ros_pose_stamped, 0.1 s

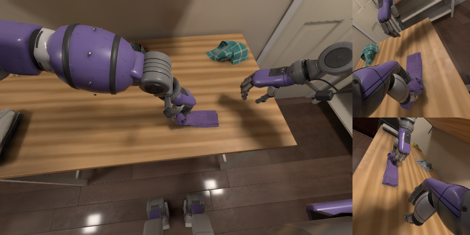R 412 -301 877, -1 0 -100, 53 84 0, 29, tips 15 25 124, 21 69 125, 4 69 125, -12 70 121. L 378 -36 851, -9 24 -97, -36 89 26, 10, tips 15 -32 125, 21 -57 125, 4 -56 125, -12 -51 122. Base. Head -6 63. Camera 146 -6 1301, 45 -4 -89, -10 -100 0
right_pose: {position: {x: 0.4117, y: -0.3010, z: 0.8769}, orientation: {x: -0.278, y: -0.960, z: 0.000, w: 0.003}}
right_gripper: {position: 0.0293}
right_thumb: {thumb_x: 0.0154, thumb_y: 0.0248, thumb_z: 0.1240}
right_index: {index_x: 0.0210, index_y: 0.0690, index_z: 0.1254}
right_middle: {middle_x: 0.0039, middle_y: 0.0691, middle_z: 0.1252}
right_ring: {ring_x: -0.0122, ring_y: 0.0695, ring_z: 0.1212}
left_pose: {position: {x: 0.3784, y: -0.0356, z: 0.8514}, orientation: {x: 0.190, y: -0.973, z: -0.129, w: 0.024}}
left_gripper: {position: 0.0099}
left_thumb: {thumb_x: 0.0154, thumb_y: -0.0315, thumb_z: 0.1247}
left_index: {index_x: 0.0214, index_y: -0.0567, index_z: 0.1254}
left_middle: {middle_x: 0.0036, middle_y: -0.0561, middle_z: 0.1253}
left_ring: {ring_x: -0.0124, ring_y: -0.0506, ring_z: 0.1220}
base: {forward: 0.0000, left: 0.0000, turn_left: 0.000}
head: {pan: -0.098, tilt: 1.100}

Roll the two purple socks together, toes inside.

right_pose: {position: {x: 0.4117, y: -0.3011, z: 0.8768}, orientation: {x: -0.278, y: -0.960, z: 0.000, w: 0.003}}
right_gripper: {position: 0.0294}
right_thumb: {thumb_x: 0.0153, thumb_y: 0.0246, thumb_z: 0.1240}
right_middle: {middle_x: 0.0039, middle_y: 0.0697, middle_z: 0.1252}
left_pose: {position: {x: 0.3785, y: -0.0378, z: 0.8516}, orientation: {x: 0.167, y: -0.968, z: -0.186, w: 0.026}}
left_gripper: {position: 0.0069}
left_thumb: {thumb_x: 0.0152, thumb_y: -0.0339, thumb_z: 0.1241}
left_index: {index_x: 0.0208, index_y: -0.0548, index_z: 0.1249}
left_middle: {middle_x: 0.0038, middle_y: -0.0562, middle_z: 0.1244}
left_ring: {ring_x: -0.0123, ring_y: -0.0510, ring_z: 0.1218}
head: {pan: -0.098, tilt: 1.098}
